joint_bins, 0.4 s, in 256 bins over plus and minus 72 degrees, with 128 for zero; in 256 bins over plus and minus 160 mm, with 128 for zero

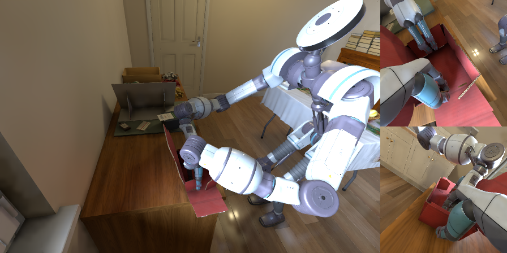R joints 73 25 -42 91 83 -75 -48, 720 27 40, -1 21 -98, 0 98 21, 49, tips 21 25 153, 30 94 155, 6 96 154. L joints 81 35 -46 87 70 -97 -47, 746 218 24, -8 39 -92, -5 92 39, 0, tips 25 -46 152, 32 -65 154, 6 -65 151. Torso joints 400. Base. Camera 926 737 726, -21 -80 -56, -97 23 4

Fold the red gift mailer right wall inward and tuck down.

128 128 128 128 128 128 128 93 128 131 128 128 128 128 128 128 128 128 128 128 128 128 128 128 0 128 128 128 128 128 128 128 128 128 128 128 128 128
